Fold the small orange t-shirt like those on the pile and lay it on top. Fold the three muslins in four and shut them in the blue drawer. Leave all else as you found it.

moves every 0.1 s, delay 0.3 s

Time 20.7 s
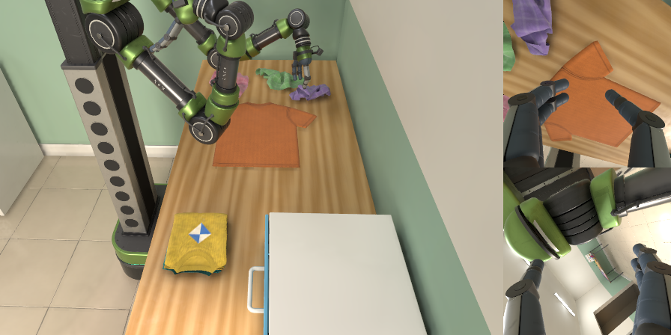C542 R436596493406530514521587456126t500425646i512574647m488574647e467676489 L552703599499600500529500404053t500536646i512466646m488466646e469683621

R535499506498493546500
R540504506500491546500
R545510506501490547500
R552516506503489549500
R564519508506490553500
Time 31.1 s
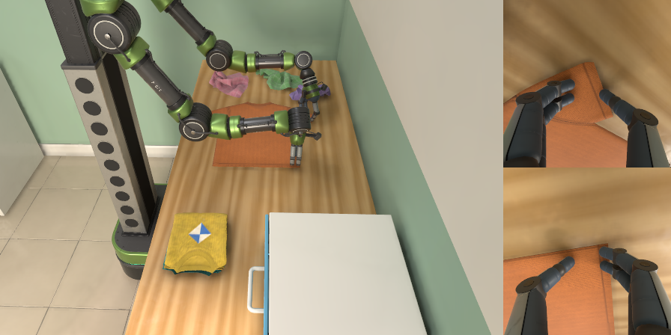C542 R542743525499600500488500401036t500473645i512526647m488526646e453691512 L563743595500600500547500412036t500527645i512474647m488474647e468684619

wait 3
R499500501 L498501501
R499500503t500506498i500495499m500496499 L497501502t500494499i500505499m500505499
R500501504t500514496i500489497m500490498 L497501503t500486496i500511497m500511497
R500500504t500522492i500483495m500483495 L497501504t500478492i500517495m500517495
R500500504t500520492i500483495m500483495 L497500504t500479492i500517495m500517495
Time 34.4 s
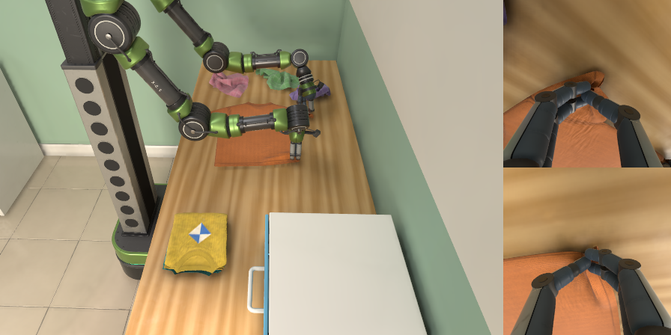C542 R542743529502600500489500401000t500497641i512506644m488507644e453691513 L559742599502600500545499411000t500500640i512496644m488496644e464687621

R487484499499499491500 L479471500500506491500
R487486498500499491500 L477473500501506491500
R486487498500499491500 L475474500501506492500
R485488498500499491500 L472476500501507492500
R484488498499499491500 L471478500501507492500
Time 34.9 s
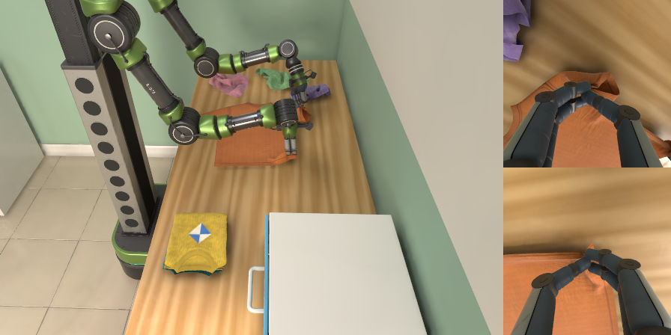C542 R538737529515599499490501400000t500497641i512505644m488507644e444696514 L553730599515599499538494408000t500500640i512496644m488496644e454693622

R483490498499500491500 L469481500501507491500
R483491498499500490500 L468484500501506491500
R483493498500499490500 L466488500502507491500
R482495497500499491500 L465491500502507491500
R483497497499499491500 L464495500502507490500i500511495m500511495
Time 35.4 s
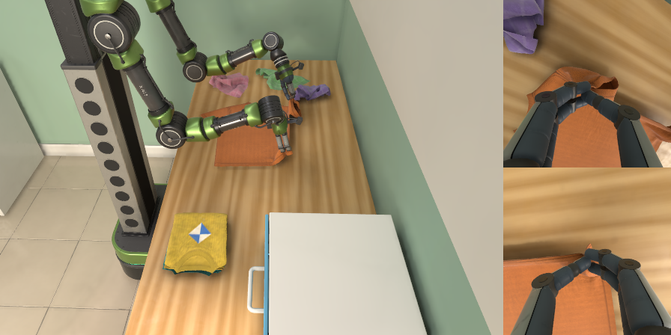C542 R532732528528596499491501400000t500497641i512505644m488507644e433700514 L541721599527596499527491404000t500500640i512496644m488496644e442698622

R482499498499499491500 L464498500502506490500
R483500498499499490500 L464502500503506490500t500507506i500498503m500498503
R482501498499499490500 L464506500503506490500t500506506i500500503m500500503
R483503498499499491500 L465510500503507490500t500504504i500500502m500500502
R484505498499499491500 L467514500503507491500t500495498i500507497m500506497
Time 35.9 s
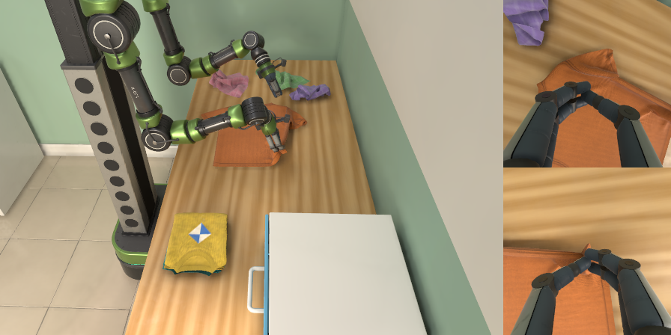C542 R526731527541591498493501400000t500497641i512505644m488507644e420703514 L527718599540591498517491402000t500500640i512496644m488496644e425703624

R486506498499499492500 L471515500503506492500t500490495i500509495m500509495
R491505499500500494500 L481511500502504494500t500495498i500506498m500506498
L490506500t500499500i500502500m500502500
R498501500500500499500
Lt500500501i500501499m500501499
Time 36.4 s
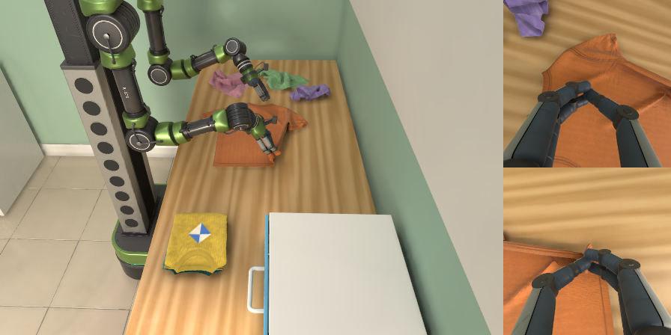C542 R520732526552585498494501400000t500497641i512505644m488507644e407704514 L514723599552585498507493400000t500503644i512497646m488497646e404704625

Li500501499m500501499
hold
hold
hold
hold
hold
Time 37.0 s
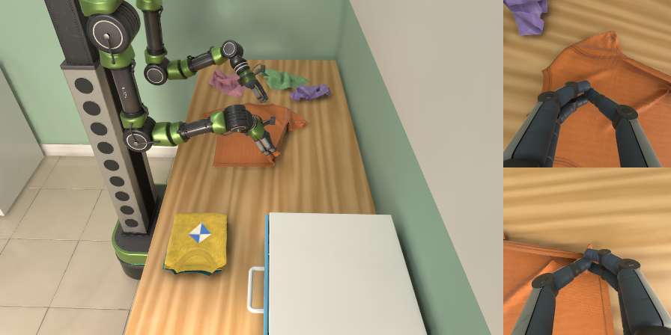C542 R519733526553585498494501400000t500497641i512505644m488507644e404704515 L513724599554584498506494400000t500504645i512496647m488496647e400703626

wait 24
L502499499500500501500t500501500i500501500m500501500
R500500501 L506499498500499502500t500507501i500494501m500494501
R500500502 L513499495499498504500t500515500i500487500m500487500
R501500503 L519499493499496507500t500525500i500474500m500474500
R501500504 L525500491498495509500t500521500
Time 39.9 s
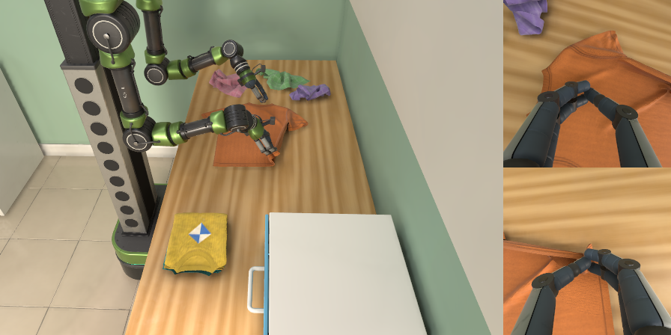C542 R519733526553585498494501400000t500497641i512505644m488507644e404704515 L513724599553585498506494400000t500505645i512495647m488495647e400703626

R501501505 L529501490498495511500t500516500i500484500m500484500
R501501505 L530502490498494512500
R501501504 L530502490498494512500i500497499
R501500504 L529502491498494512500
R501500504 L529503492498494512500
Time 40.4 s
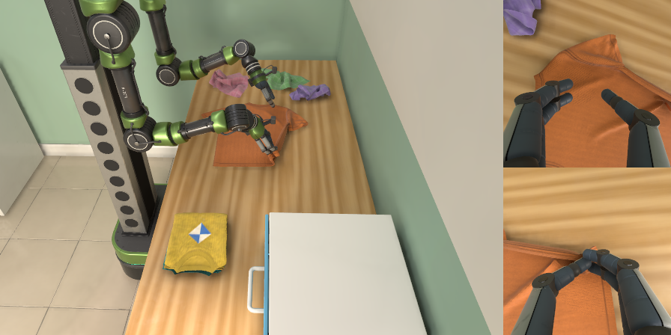C542 R520733527553585498494501400000t500497640i512503643m488507644e405704514 L523725596543590499512493401044t500531646i512470647m488470647e413704624

L528503492498494512500
R500500502 L528505493498494512500
L529507493499494512500
L530509493499493511500
L529512493499493511500
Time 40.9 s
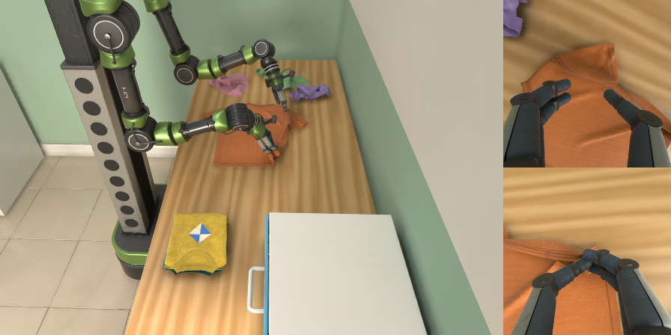C542 R521734529553585498494501400000t500497640i512503643m488507644e405704514 L535726592526596499522493403048t500533646i512468646m488468647e433701621

L527515494499493511500
L522517495500493511500
L517519497500493511500
L510522498500495508500
L504523499
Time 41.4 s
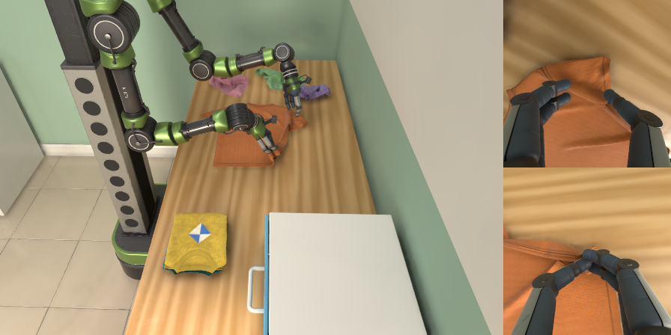C542 R521734529553585498494501400000t500497640i512503643m488507644e405704514 L547732589509600500533497405048t500533646i512468646m488468647e450695619

L500520500
L499515500
L499510500
L499508500
L499506500
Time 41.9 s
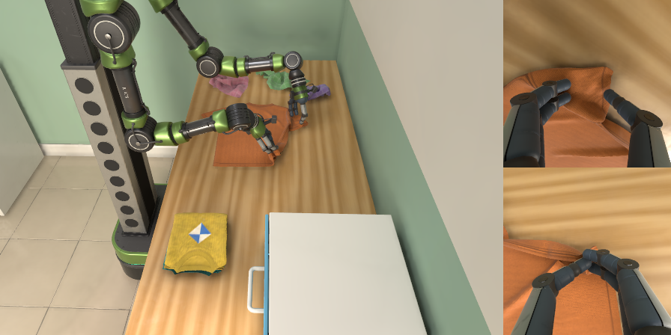C542 R521734529553585498494501400000t500497640i512503643m488507644e405704514 L550741588500600500538500407048t500533646i512468646m488468647e458690617

L499506500
hold
hold
hold
hold
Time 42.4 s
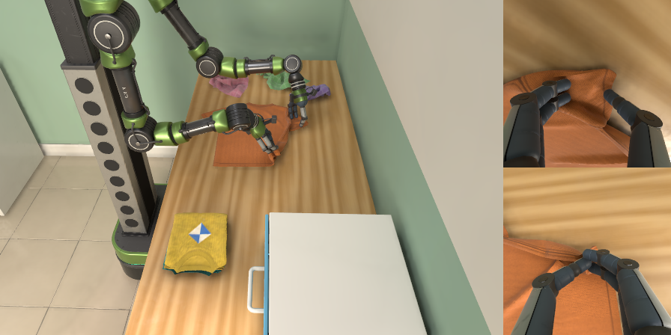C542 R521734529553585498494501400000t500497640i512503643m488507644e405704514 L550744588500600500538500407048t500533646i512468646m488468647e458691617

hold
Li500500501
hold
Lm500499500
Lt500500499
hold
L499502501t500499500i500501500m500501500
L498502502t500494499i500505499m500504499
L498502503t500488498i500509498m500509498
L498502503t500481495i500515497m500515497
L498501503t500479493i500518495m500518496
L498500503t500483494i500516496m500515496
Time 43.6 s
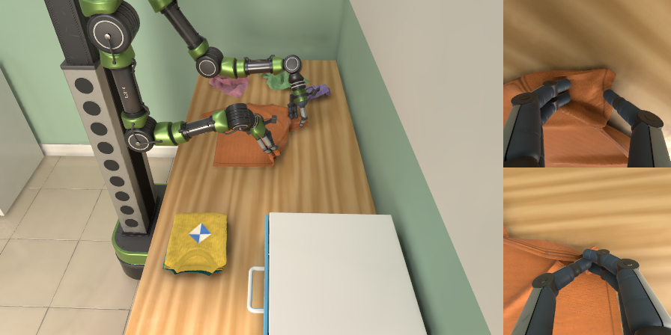C542 R521734529553585498494501400000t500497640i512503643m488507644e405704514 L550744588500600501538500407046t500532645i512469647m488469646e458690617

L498500503t500490498i500511498m500510498
L498499503t500498502i500504501m500504501
L498499503t500502503i500500502m500500502
L498499503t500503503m500500502
L498499503t500503503i500499502m500499502
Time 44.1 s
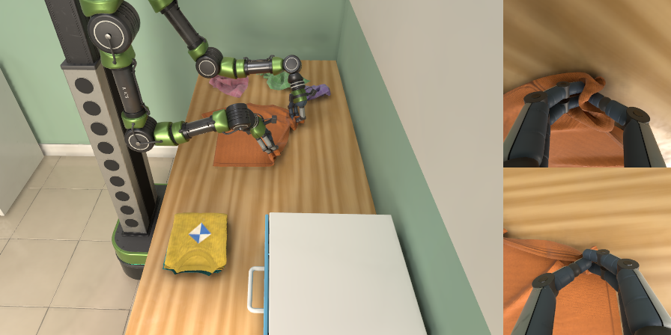C542 R521734529553585498494501400000t500497640i512503643m488507644e405704514 L550745589500600500538500407001t500507638i512489642m488489642e457691618

L498499503t500503502
L498500503t500499501i500501501m500501501
L498500503t500491497i500508498m500507498
L497500503t500483492i500513495m500513495
L497500503t500484492i500513495m500513495
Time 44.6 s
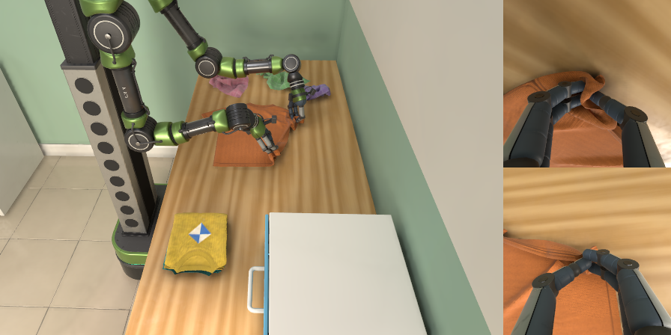C542 R521734529553585498494501400000t500497640i512503643m488507644e405704514 L549744590500600500538500407004t500511643i512489645m488489645e457691618

L497500503i500513494
L498500503t500485493
L498500503
Lm500512495
L498500502t500485492
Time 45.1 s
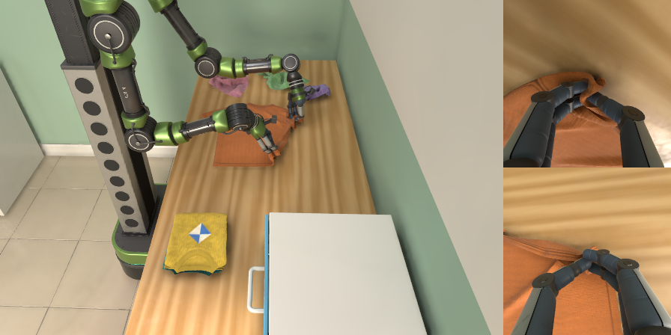C542 R521734529553585498494501400000t500497640i512503643m488507644e405704514 L549744592500600500538500407000t500507642i512492644m488493644e456692619

hold
hold
hold
hold
hold
L499498500
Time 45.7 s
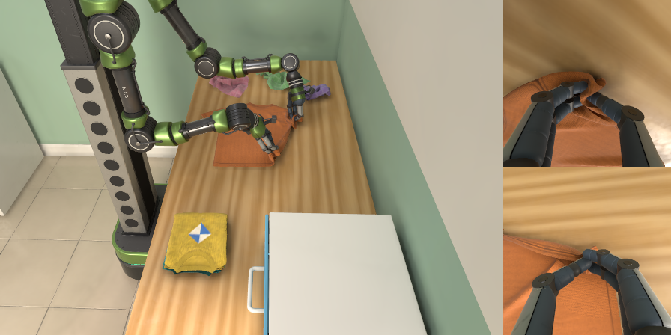C542 R521734529553585498494501400000t500497640i512503643m488507644e405704514 L548744593500600500538500407000t500507642i512492644m488493644e455692619

L497495501500501498500
R498500501500500499500 L495490501500503496500i500513494
L493485501500504494500
R497500501500500498500 L490480501500506493500
R497500500 L487477502500507492500
R496501500500500498500 L485476502500508491500
R497501500500499498500 L483477502500508490500
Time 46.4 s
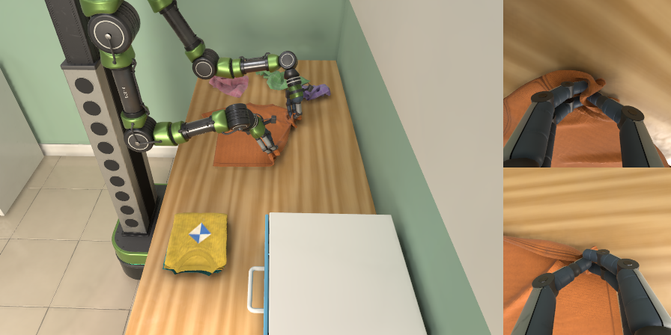C542 R520734529554584498494501400000t500497640i512503643m488507644e405704514 L547741593505600500535499406000t500507642i512492644m488493644e453693620

R497501500499499498500 L482478502501507490500
R497500500499500498500 L480480503501507490500
R496500500500500498500 L479482503501508491500
R496500500500500498500 L478484503501508491500
R497501500500500498500 L477486503502508491500
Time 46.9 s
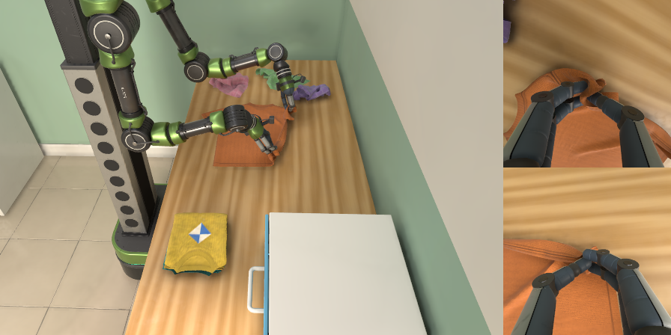C542 R520734529556583498495501400000t500497640i512503643m488507644e403704515 L541732594518598500524495403000t500507642i512492644m488493644e444697621

R497501501500500498500 L476488503502507490500
R497501501500499498500 L476491503502507490500
R496500501500499497500 L476494503502507490500
R496500500 L476497504503507491500
R497501500499500498500 L476500504503507491500
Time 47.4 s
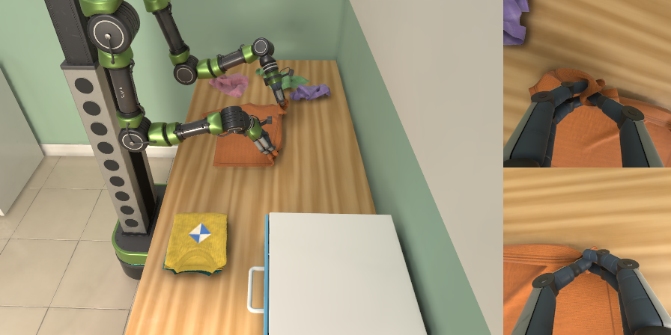C542 R519735529558581498495501400000t500498640i512503643m488507644e400704515 L532726595532595499512495401000t500507642i512492644m488493644e432701622

R497501500499500498500 L476502503503507491500
L476505503503507490500
R497500500500500498500 L477508503503507490500
R497500500500500498500 L478510503504507490500
R496501500500500498500 L479512503504507490500
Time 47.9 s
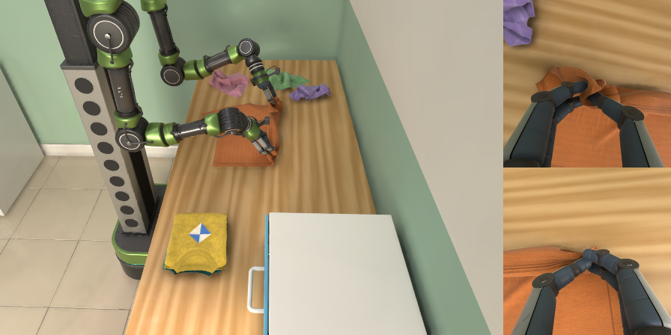C542 R518735529561579497496500400000t500498640i512503643m488507644e398704515 L523725596545590498502497400000t500507642i512492644m488493644e418703624

R496501500500500498500 L481514502504506491500
R497500500500499498500 L483515502503506491500
R498500500500499498500 L486514502503505492500
R498500500 L490512502503504494500
R498500500500500499500 L493508501502503496500
